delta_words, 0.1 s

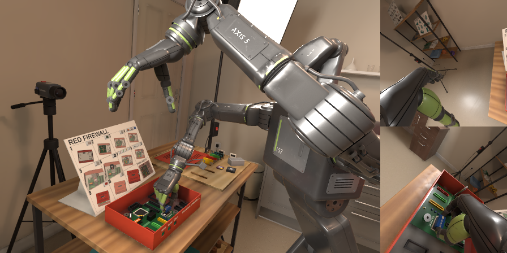R -31 524 779, 1 100 -1, -53 0 -85, 15, tips 15 27 124, 16 68 125, 7 45 63, -10 43 56, -22 42 51. L -86 90 479, 0 100 0, 97 0 24, 96, tips 15 12 123, 21 -106 124, 4 -106 125, -13 -107 122, -28 -104 102. Base. Camera 568, 3 25 97, 99 -11 0

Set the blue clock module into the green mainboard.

R down 1 close 14t502520494i503481494m500500500r500500500l501499501 L right 0 tipaway 0 B500500500
